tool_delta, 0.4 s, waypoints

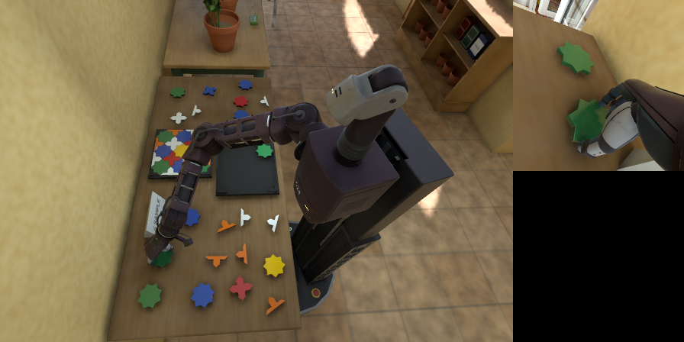R -268 962 244, 0 100 0, -77 0 -64, 38, tips 13 4 105, 13 74 105, 5 36 62, -8 34 55, -18 33 49. Base. Camera 979, 5 85 53, 100 -6 0

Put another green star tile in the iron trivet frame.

R500500491500500500484t501530496i502471496m500500495r500500497l501501497 B500500500
